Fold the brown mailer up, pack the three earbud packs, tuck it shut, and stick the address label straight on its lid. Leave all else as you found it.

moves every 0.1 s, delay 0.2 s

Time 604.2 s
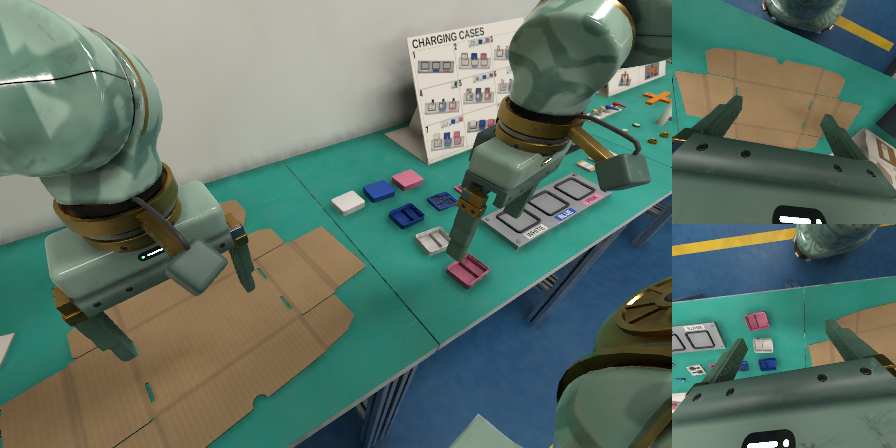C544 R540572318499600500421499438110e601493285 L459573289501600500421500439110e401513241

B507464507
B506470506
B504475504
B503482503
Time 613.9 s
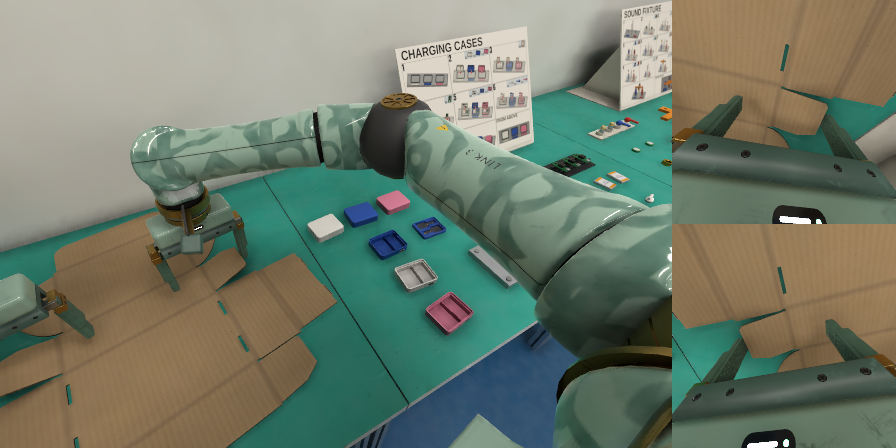C544 R437609330497600497421496439110e513546332 L393611295504600503421504438110e381547222

R510516506 L491516492
R506518504 L495518496
R498513498 L503513501
R492502494500500501500 L509502506
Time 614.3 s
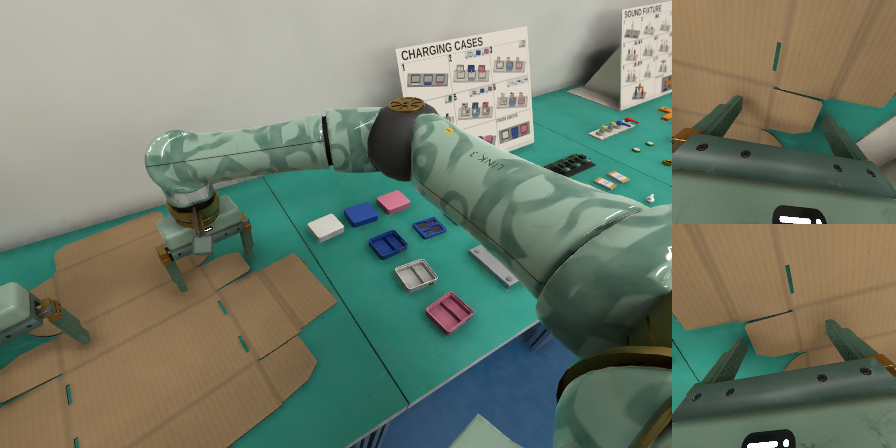C544 R440614332496600496421494439110e515549333 L390616293505600503421506439110e380550220

R492490494498500504500 L509491507503500496500
R495480496495500507500 L506481505506500492500
R492473492491500512500 L509472506510500488500
R490470490489500515500 L512469507512500485500
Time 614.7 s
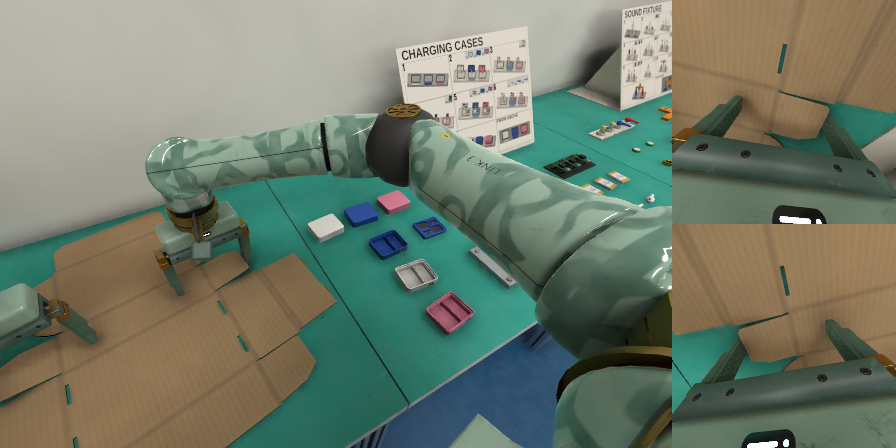C544 R438611331491599494421489439110e516549333 L392613294509599506422511439110e380549219

R488472488488499516500 L515471509512500483500
R488476490488499515491 L513475509512500484491
R489482491490500513500 L512481509510500487500
R488489491493500509490 L512488509507500491487
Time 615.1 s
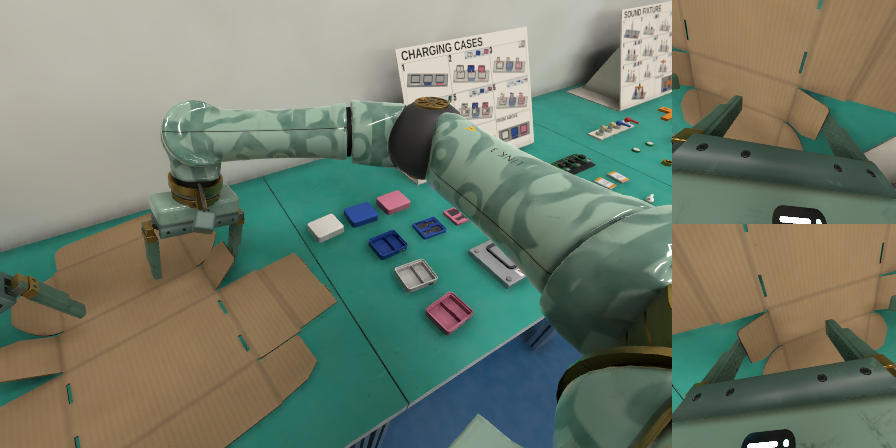C544 R433599327471593478427463442101e523549335 L397601298529593523427537443103e377549213

R488500490496500505500 L513499509504500495500
R487508490499500502485 L513509509502500498486
R488513490 L513514509
R489515491500500500486 L512515509500500500486
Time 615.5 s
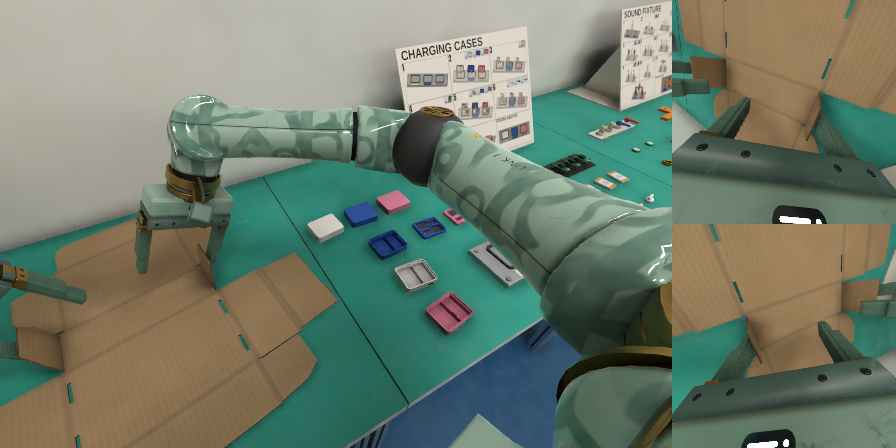C544 R428598323463589471431453445076e522552335 L402600302537588529431547446076e378552213

R490517492 L511516508
R491517493500500500490 L510516507500500500490
R493517494 L508516505
R494515495500500500496 L507516504500500500496
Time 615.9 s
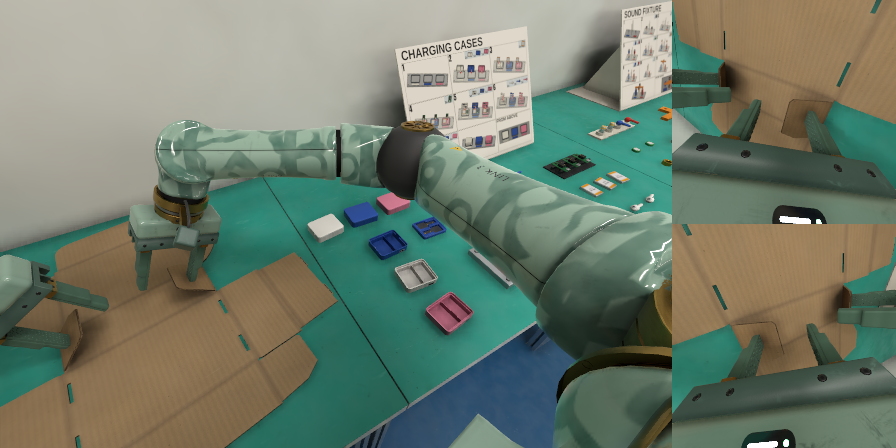C544 R424605319464589471430454445052e517556332 L406607305537588529431547445052e380556217

R497511497 L504511502
R499507498 L502507501
hold
R500504499 L501504500
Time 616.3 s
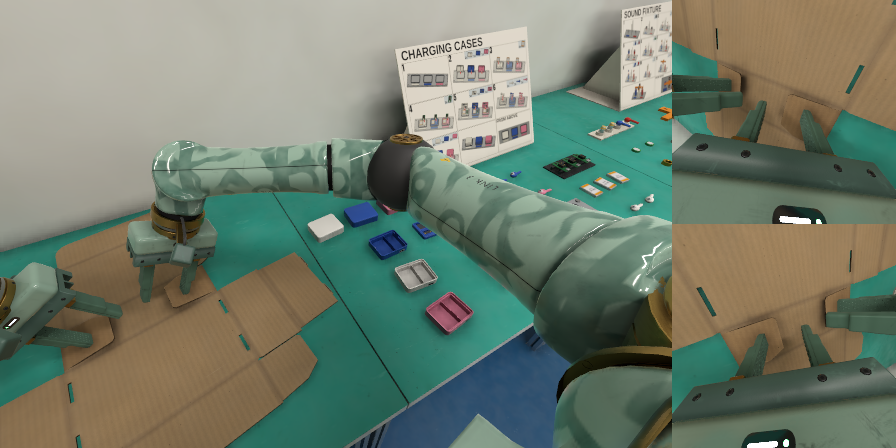C544 R422610319464589471430454445048e515558331 L408611307537588529430547445048e381558219

L501504500
hold
R501502500500500500505 L501502500500500500504
R505492504503500496500 L498493499497500504500
R511483511507500491515 L493483497493500509516
R516477514509500488500 L487477493491500512500
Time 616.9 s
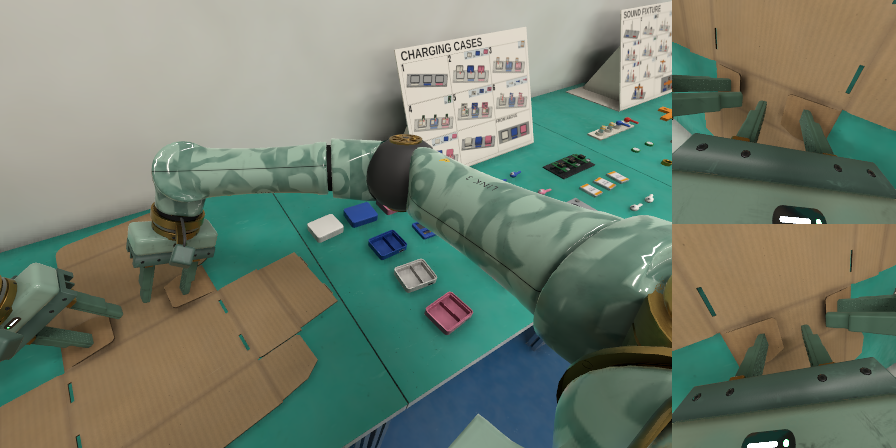C544 R422609318464589472430455445051e515557331 L408611307536589528430546445051e381557220

R522481513511500486540 L483481484489500514540
R536493508512501484540 L483494467488500515540
R549503500511500484515 L488504453488500515514
R552506485508500488500 L500506447491500511500
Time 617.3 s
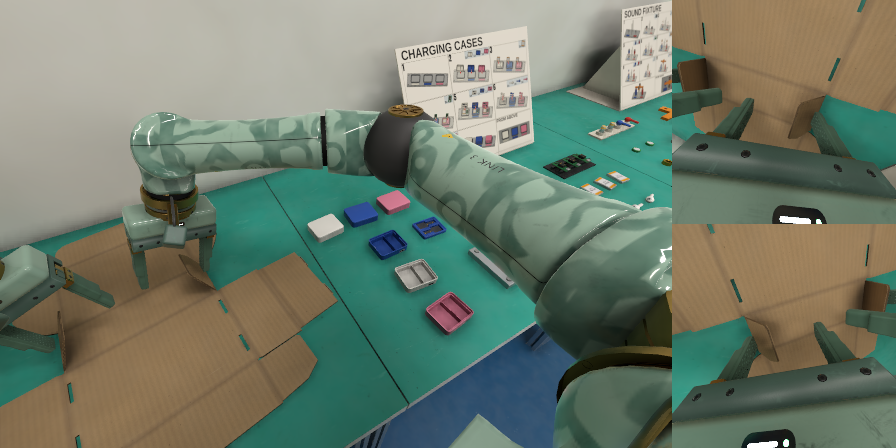C544 R430602324481597486424476440107e515546333 L402604302519597515424524440107e380547221

R547504472504500494500 L514505448495500506500
R541504464501500497500 L523504450
R538504460 L528503453
R537504458 L530503454499500500500
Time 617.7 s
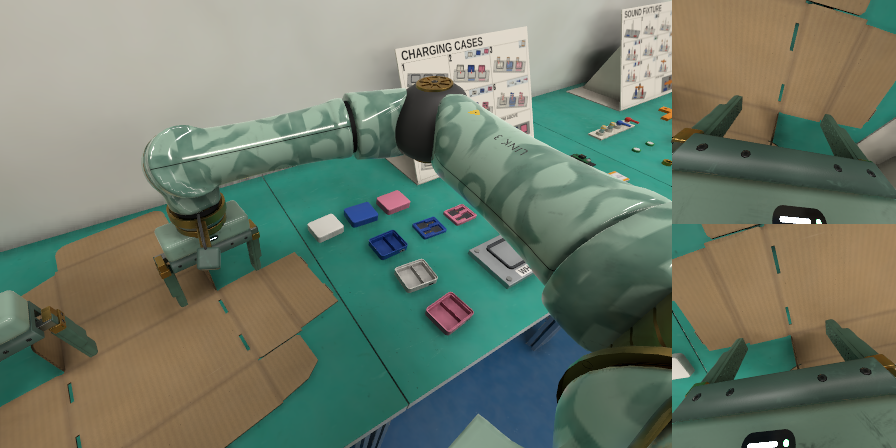C544 R450605317494600497421493439110e526542337 L404607280505600504421506438110e375544209

R537505458 L530505454
R533513461 L529514457
R529521465500500499500 L527522463
R517521478 L517522478
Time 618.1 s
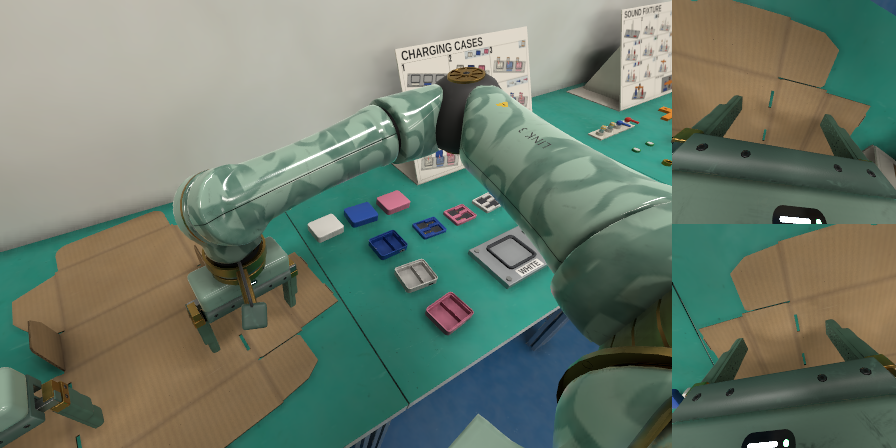C544 R466607300495600497421494438110e533542338 L416609261504600504422506438110e373544199

R506516490 L508516493
R495509494 L507508503
R490503493 L511503508
R491499494 L509501508
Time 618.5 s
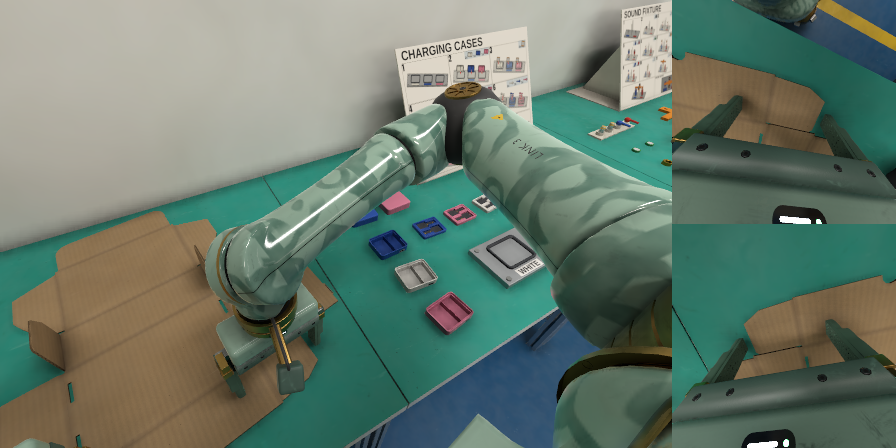C544 R472615293496600497421495439110e531546338 L422616253504600503422505438110e373548199

R495496497 L506498506
R495493497 L506494505
R495490496 L506490504
R495488495 L506488504
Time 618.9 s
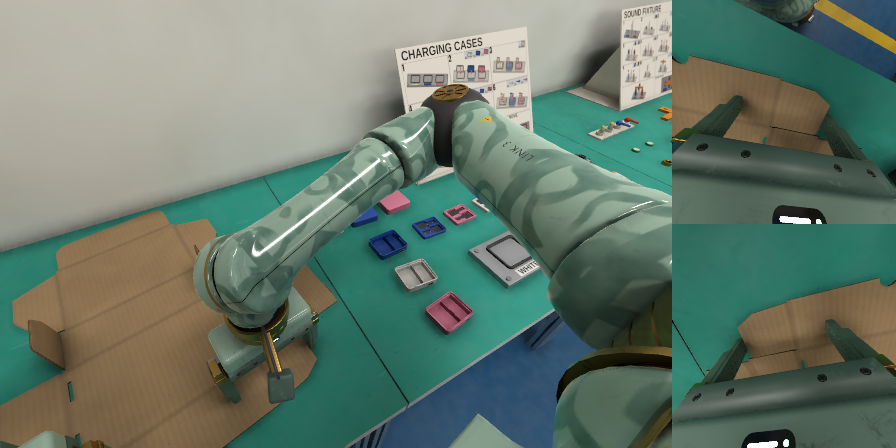C544 R471615292497600498421497439110e529545337 L424616254503600501422503438110e374547202

R494487494 L507487505
R493487494 L508487506
R493488494 L508488505
R500497499 L502497501
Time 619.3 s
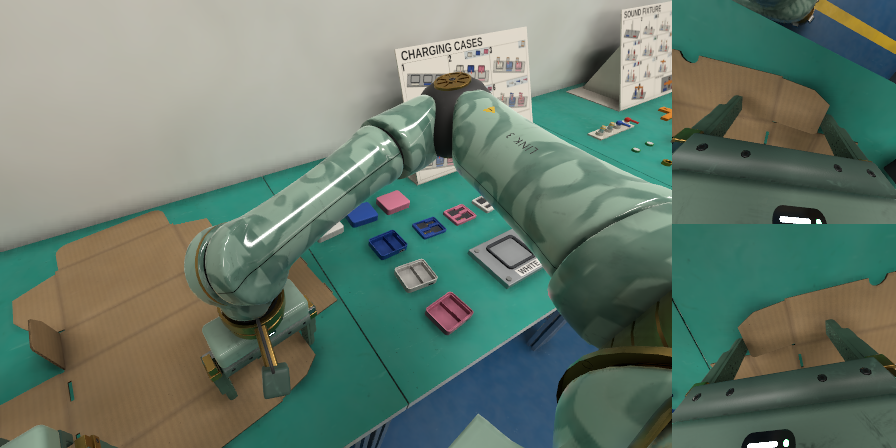C544 R470610291498600499421497438110e528541337 L424612255503600501422503438110e374544203

R507508504 L495508495
R509517505 L492517494
R506519503 L495519496
R498513498 L503512501
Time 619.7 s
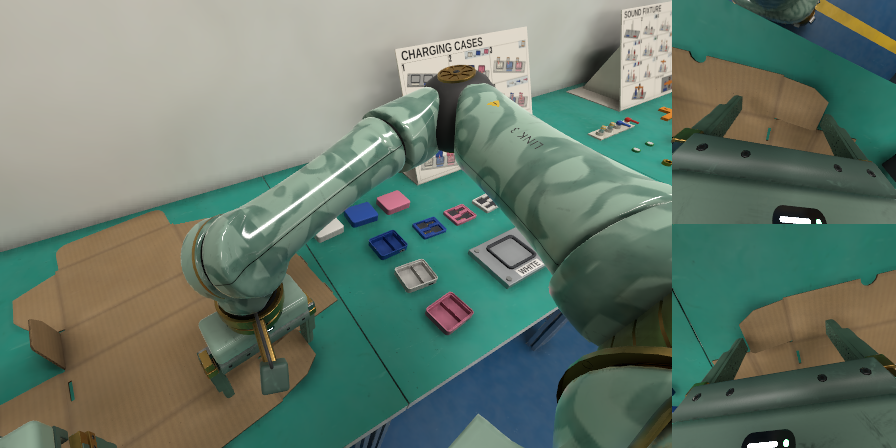C544 R471610292496600497421495439110e531543338 L423612254504600503421505438110e373546199

R492503494499500501500 L509502506501500499500
R492490494497500504500 L509491507504500496500
R493480495494500508500 L507480506507500492500
R491473492491500513500 L510472507510501488500
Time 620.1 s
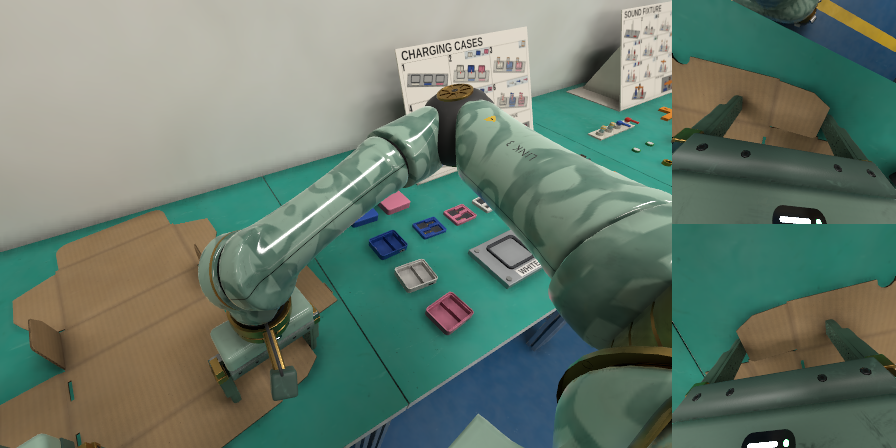C544 R470615292496600496421494438110e531545338 L424616254504600503422505438110e373548199

R489471490489500515500 L513471509512501485500
R487473489488500516500 L514473510513500483500
R488476491488500516491 L512475509512500484491
R489481491490500513500 L512480509510500487500
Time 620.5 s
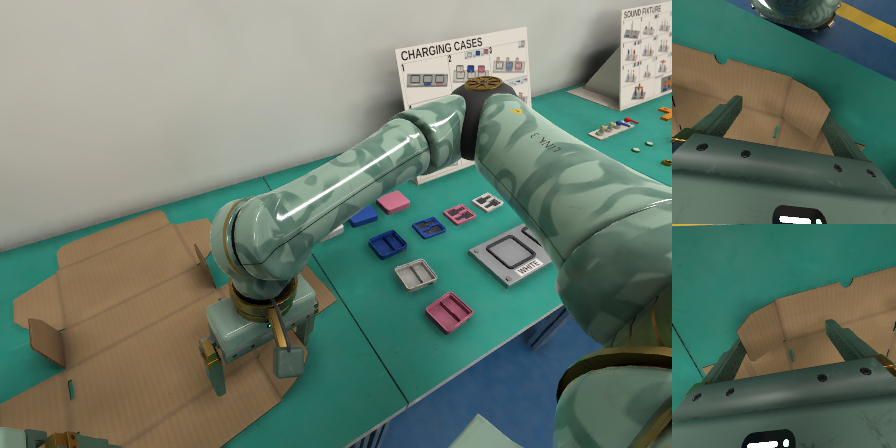C544 R468605290482597486423477440110e538544339 L427606257518597514423523440110e372546192

R489489491493500509489 L512488509507500491487
R487500490496500505500 L512500509504500494500
R487509490499500502486 L513509510502500498486
R488514491 L513514510
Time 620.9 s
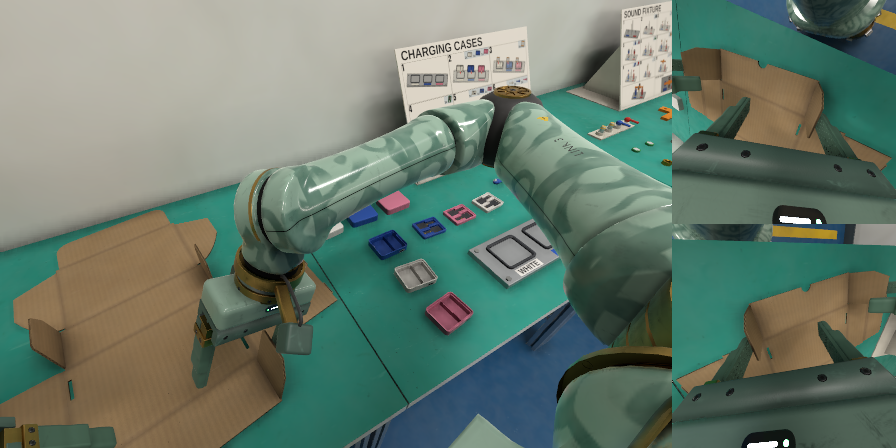C544 R462597285464589472430454445090e544548339 L432598261536589528430546445090e372548186

R489516492500500501486 L512515508500500500486
R490517492 L510516507
R491517493500500500490 L509516507500500500490
R493517494 L508516506
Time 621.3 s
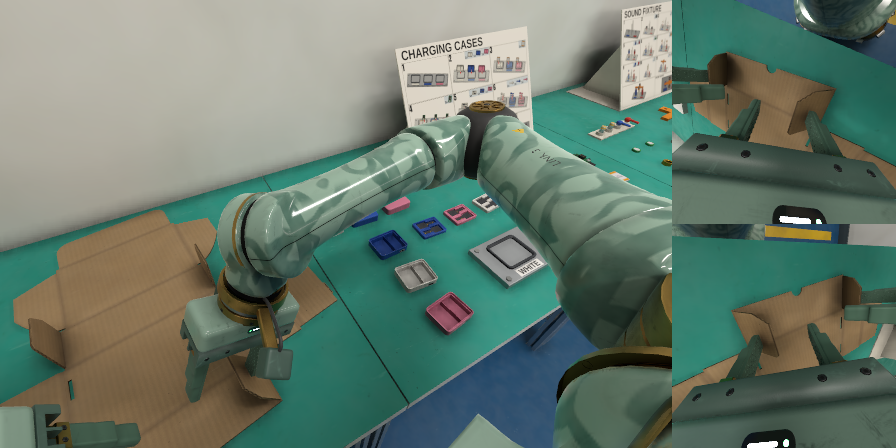C544 R457603281463588471430453445062e538553338 L437604265537588528430547446062e373552192

R495515495500500500496 L507515504500500500496
R497511497 L504511502
R499506498 L502507501
R500505499
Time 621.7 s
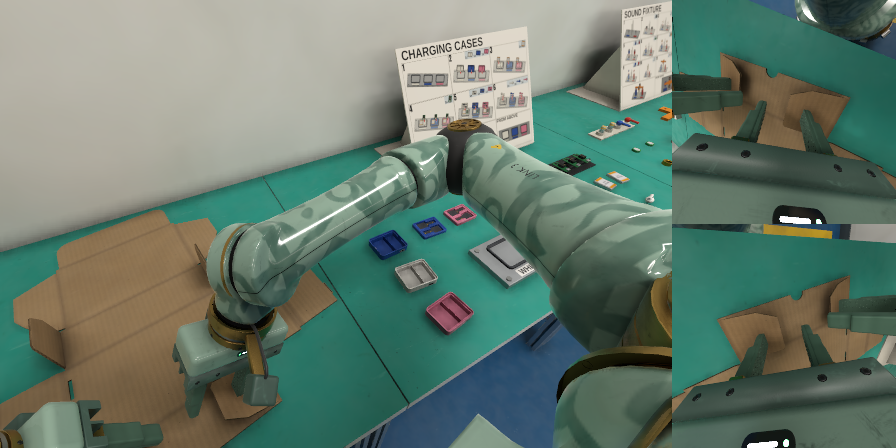C544 R454609279463589471430454445049e535557336 L440611267537589528430546446048e374556196

hold
hold
R503492503503500496504 L496493499497500504504
R507481508506500491519 L491482497494500509519
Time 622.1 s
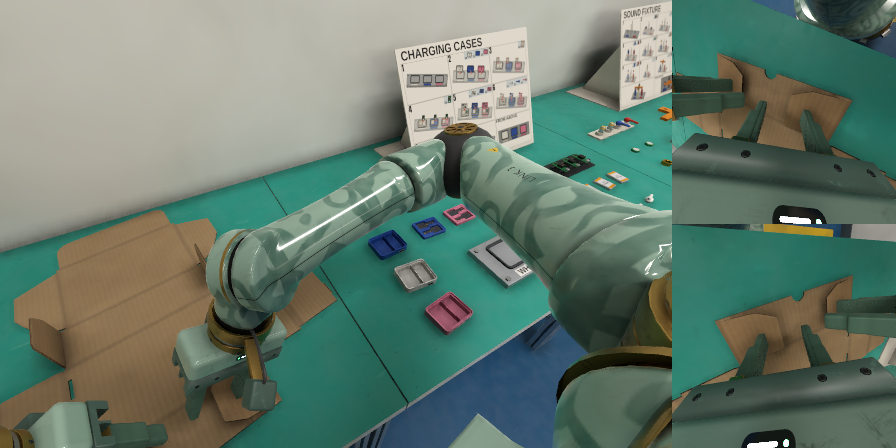C544 R454610279463589472430454445048e535557337 L440611268536589528430546446048e374556197

R512477513509500488500 L486478491491500512500
R520482512510500486497 L480483488490500514533
R533492503511500486500 L465496500492499516500
R543501492510500486480 L450509517495499518514
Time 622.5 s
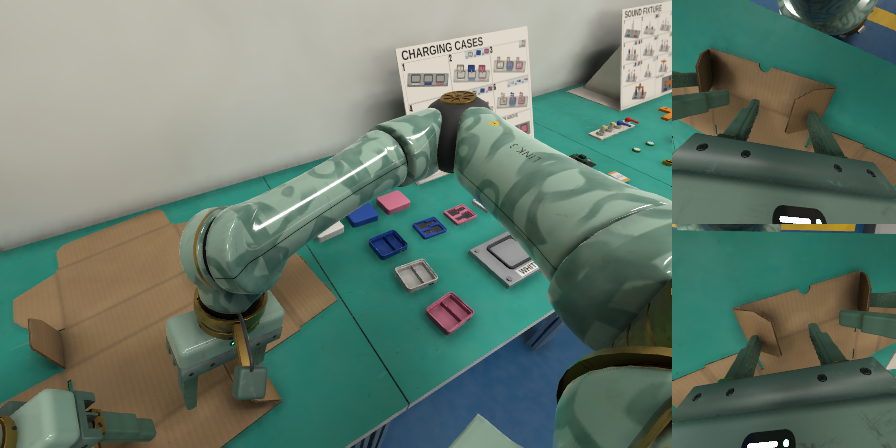C544 R459603283478596483424473441064e529544337 L434604264521596517424527441096e373546202

R544504484510500486500e483481496 L440517537498499520500
R536504482510500487460e474483493 L440521548500499520500
R522503488506500492460 L460523535501499514500
R509502495502500496486 L485522513
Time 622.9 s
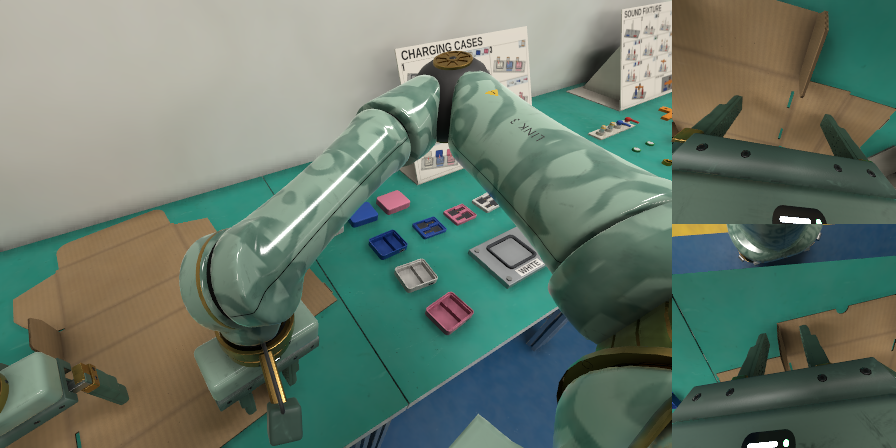C544 R477604278497600498421497438014e523535336 L411610277495599513421503439110e376544210

R501502502 L498516501
R495502508 L500510500
R493499511500500500500 L500510499
R493495511
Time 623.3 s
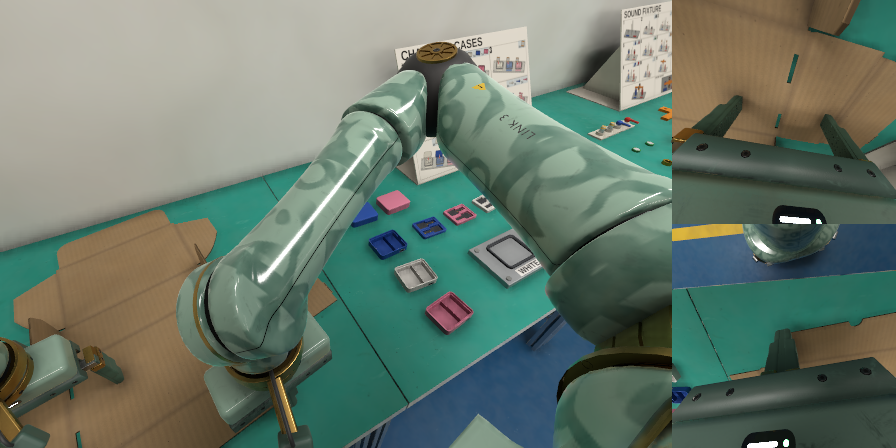C544 R477605279500600500421501438000e521535336 L407616281490598514421501439110e376548213

R493490511
R492486511
R489485514
R487485517500500500500
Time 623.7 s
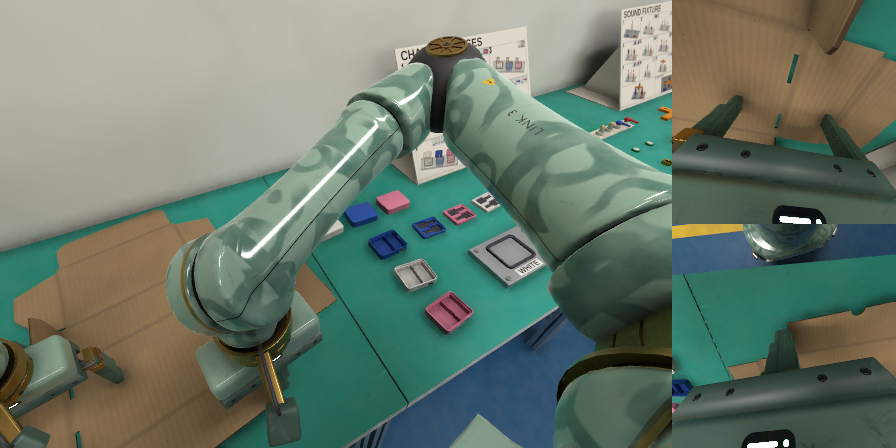C544 R475602283501600500421501438000e523532336 L407616281490598515421501439110e376548212

R484488521498500499500
R483492523496500498500
R482496525495501497500
R482500525495501496500
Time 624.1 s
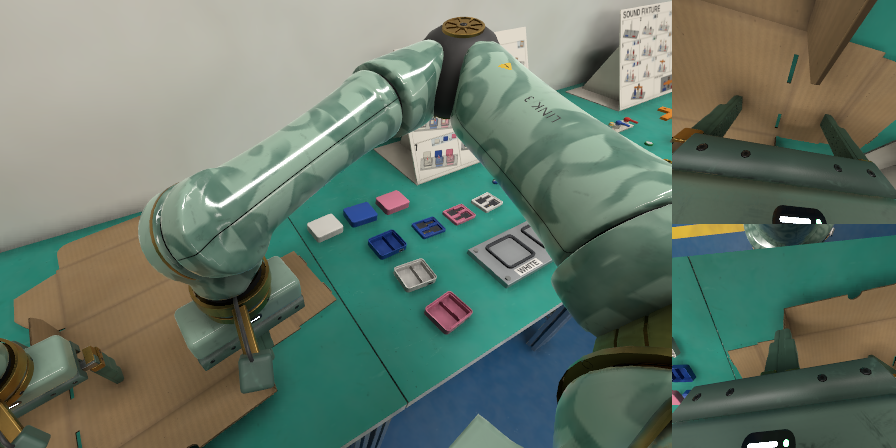C543 R469595290503600496421500438000e525529336 L407616281489598515421501439110e376548213

R481505525495500496500
R481509524494500495500
R484512521494500496500
R486512518495500496500
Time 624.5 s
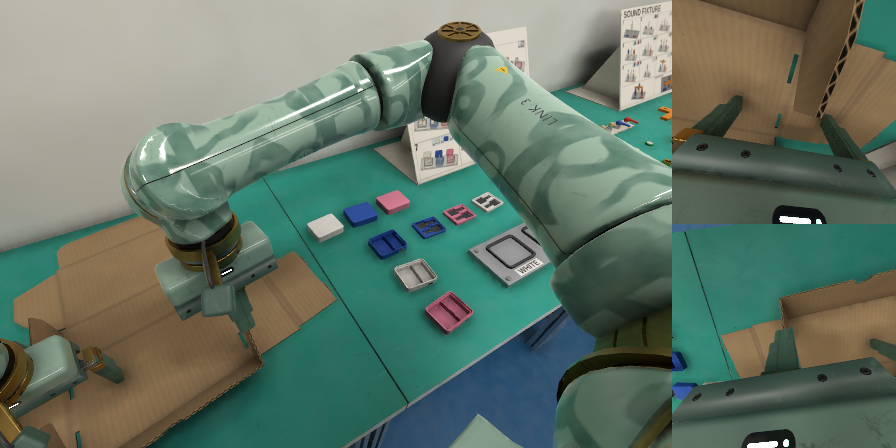C544 R461595299509599488421500439000e523531336 L407616281489598515421501439110e376548212

R489510514497500497500 L500510500502500503500
R490509512498500498500 L500509499505500505500
R494506507498500499500 L500509499509500508500
L500509499512500511500
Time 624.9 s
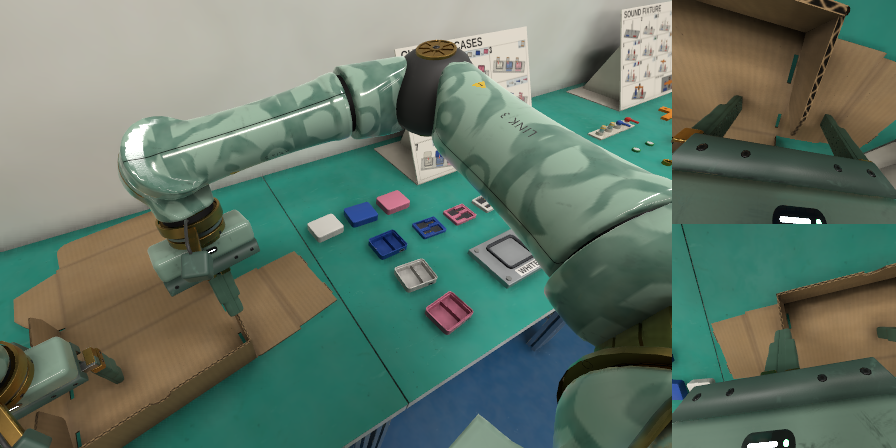C543 R456598305514597482421500439000e519535335 L407616281486597519421501439110e376548212

R499502501 L500509499513500511500
L500509499512500510500
L500509499506500506500
L501510499501500502500
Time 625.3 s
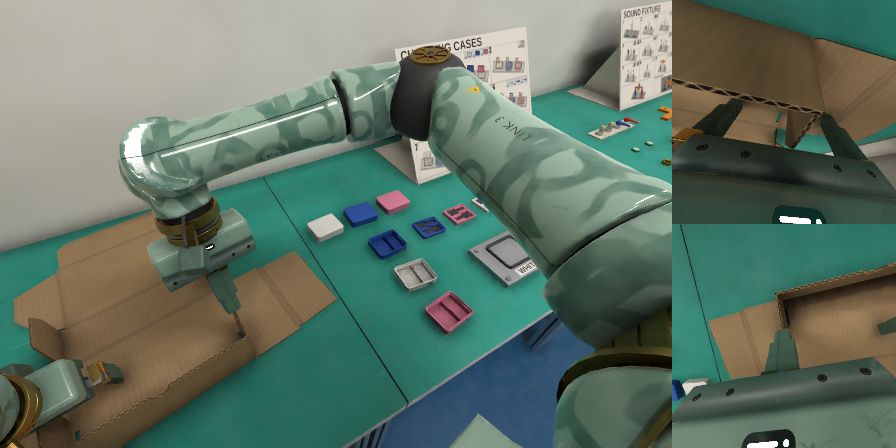C544 R456599306514597481421500439000e519535335 L407615281471588538421501439110e375551208

hold
hold
R488489517510500507500e502495500
R476478534519500513500e503489500
R469480543519499513500
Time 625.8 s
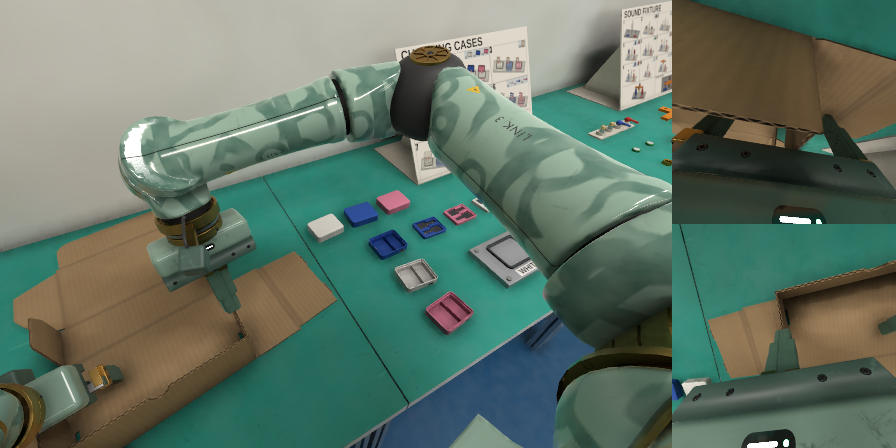C544 R455598307513598483421500439000e519535335 L407615281471588538421501439110e375551208

R465490547514499510500
R463496550510500508500
R464500550508500506500
R465506548508500506500
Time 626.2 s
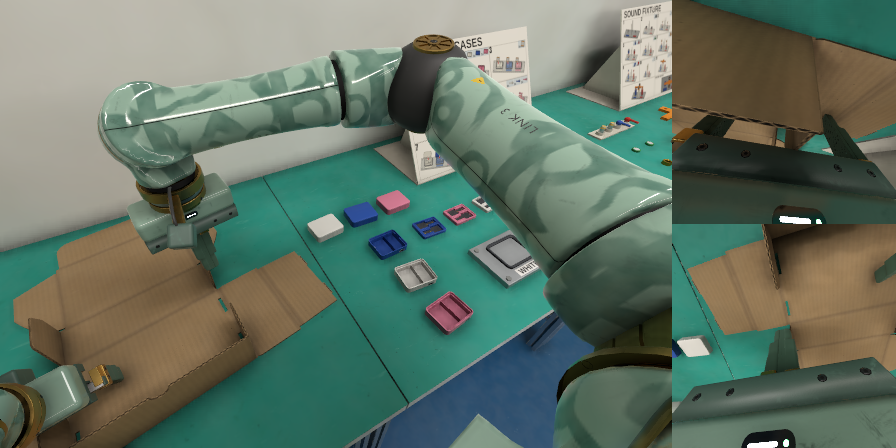C544 R441591325496600506421500439000e515534333 L407615281471588538421501439110e375552208

R468513543508500505500
R483529524
R499540503503499502500
R507527493
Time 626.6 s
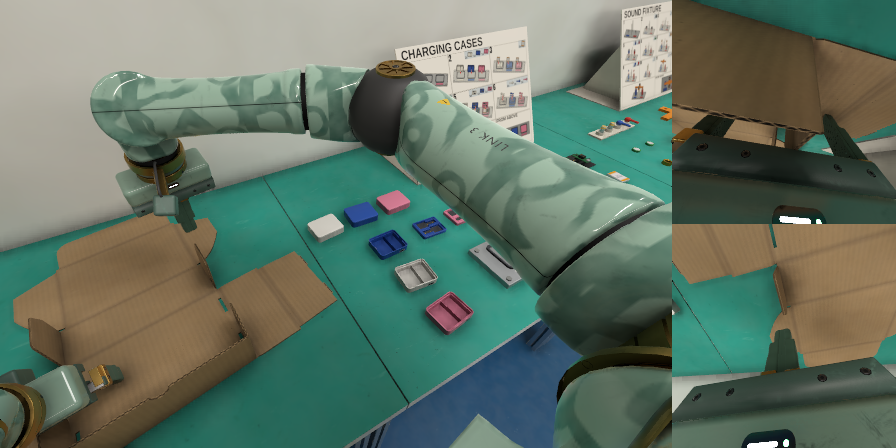C544 R427595343489598516421501439000e507541329 L407615281471588538421501439110e376552208

R508505491
R507491491
R507487490501500501500
R509486488502501501500
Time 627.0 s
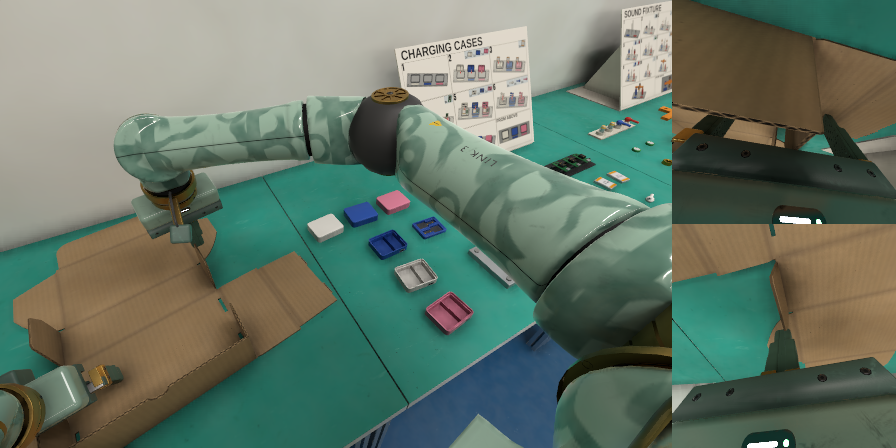C544 R430603341487598517421500438000e511543331 L407615281471588538421501438110e375552208

R511486485502500501500
R513488481502500502500
R514490479502500502500
R516494477502500502500
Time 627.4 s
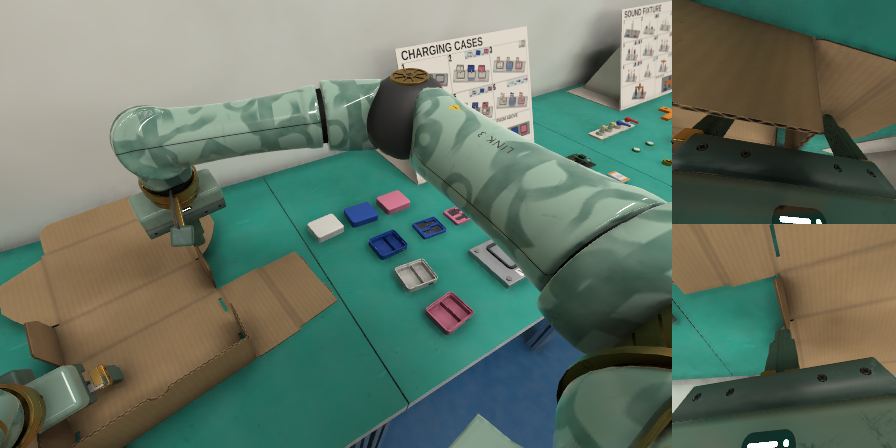C544 R433598336485597520421501439000e515539333 L407615281471588538421501439110e376552208

R517498476503500502500
R516504476503499502500
R515509476503499501500
R514512478502500501500
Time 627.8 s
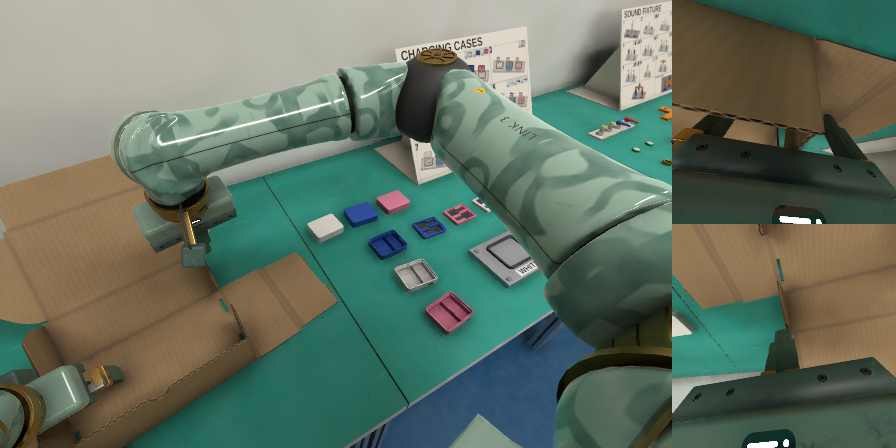C544 R441594327480594526421500439000e522535336 L407615281471588538421501439110e375552208

R511513481502500501500
R509513484
R506511488501500500500 L500509498501499502500
R503507493 L499505500505499505500
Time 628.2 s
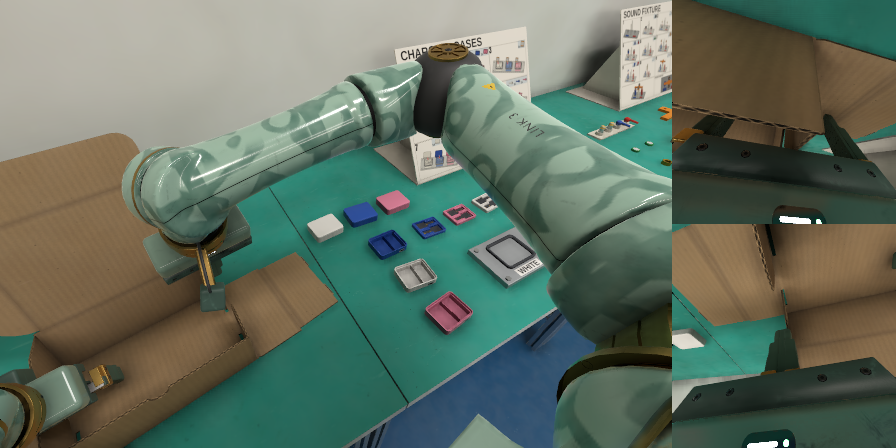C544 R446597318477593530421500439000e523535336 L407615281471588539421501439110e375552208

L497501502508500507460
R500503500 L498501502507500506460
L498503500504499504460
L500505500502500502460
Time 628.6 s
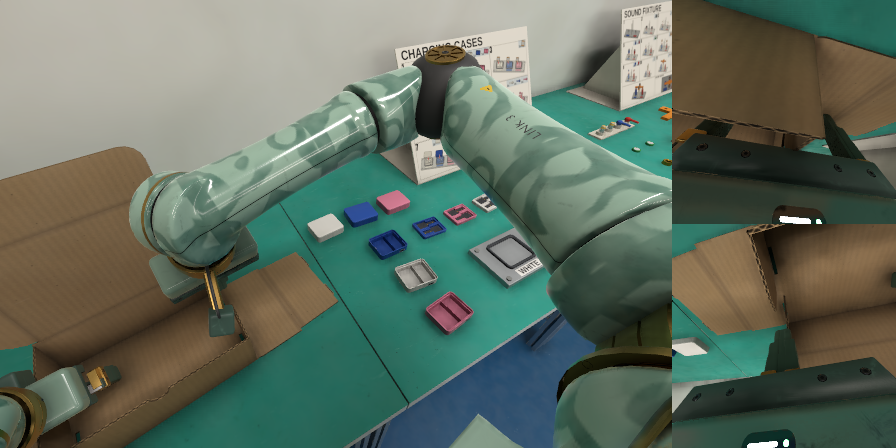C544 R448598315477592531421500439000e523535336 L407614282467584543421500439075e375552207

L500506499502500502460
L500505499502500501470
hold
hold
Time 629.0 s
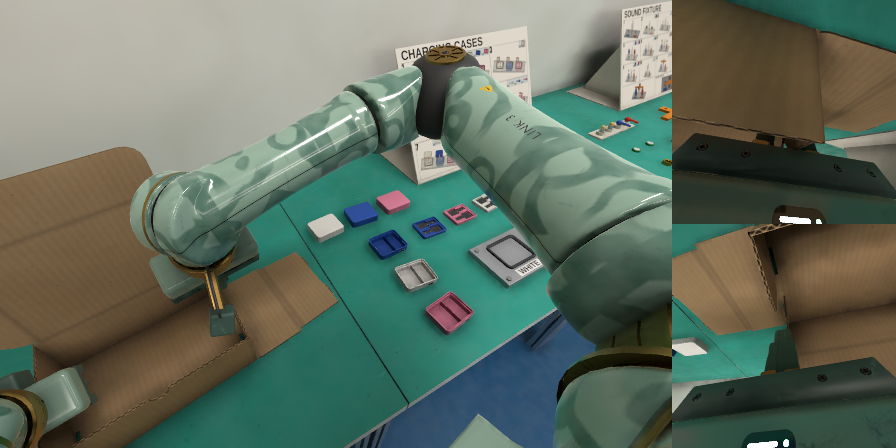C544 R448598315477592531421500439000e523536336 L407613282466583544421500439006e375553207

hold
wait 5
R505493497496500497500
R513485497490501495500
R532486510483499499500
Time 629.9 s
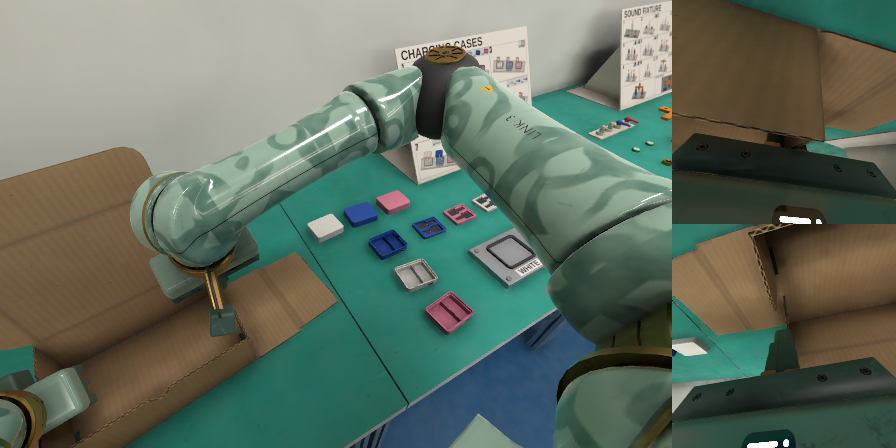C544 R449597315478593529421500439000e524535336 L407613282466583545421501439002e375553207

R550493526477497505500 L499507499501500502500
R561502535474497509500 L500507499
R561510535475497510500 L500507499501500501500
R554523531478498509500 L499506498502500500500
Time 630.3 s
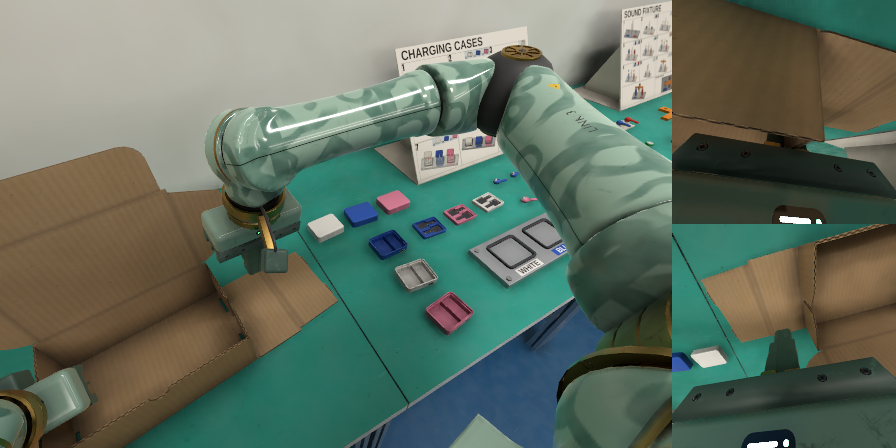C544 R467594324474596500424479439000e554539339 L406613282466583545421500439002e375553207

R545533526481498507500 L499506498504500498500
R527539516489498503500 L499506498505500496500
R510539505496499501500 L499506498505500496500
R490524493498500503500
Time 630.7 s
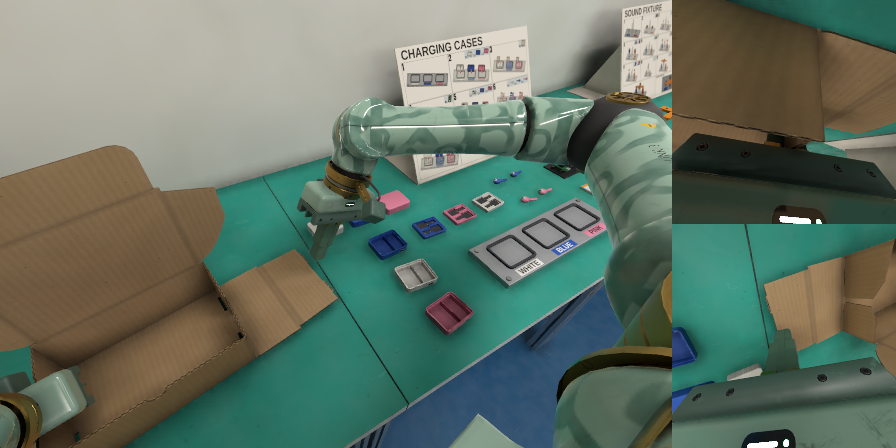C544 R486606336465590473429456446000e576548332 L406613282469583547421506439002e375553204

R478505484497500505500 L500506499501500502500
R475486482496500506500 L500507499498500505500
R474472481495500507500 L501507500497500507500
R473468481493500509500 L502507501
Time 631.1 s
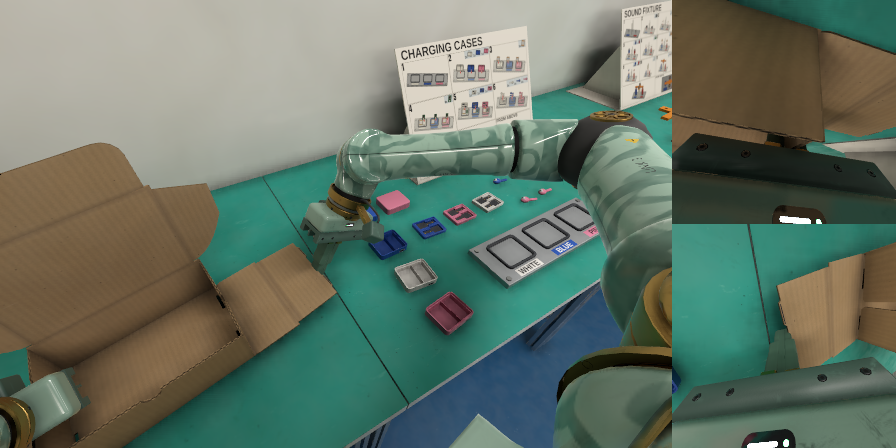C544 R480610331460586469432449448000e573551333 L406613282467583546421503439003e375553205

R474467482491500512512 L501507500500500502500
R476475483490500515500
R475486482489500515518
R476494483489500515500
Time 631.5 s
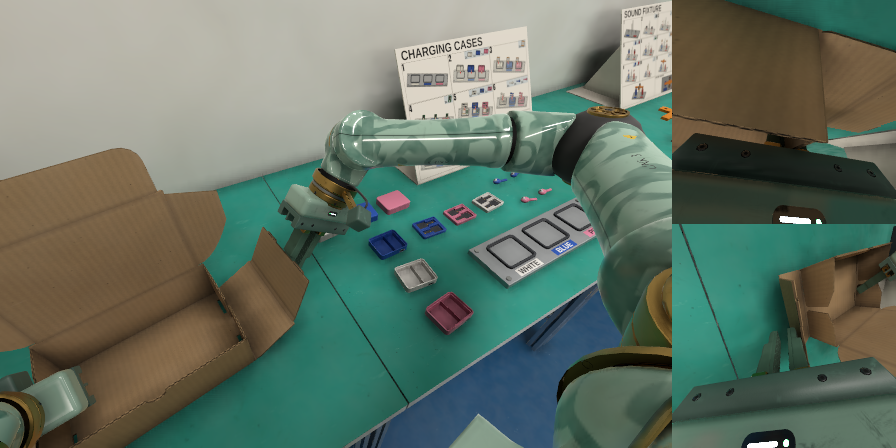C544 R470597324447574460441433454012e572551334 L406613282466583545421500439003e375553207

R477498484490500514519
R477501483492501510500
R476502483495501506510e486508503
R477503483
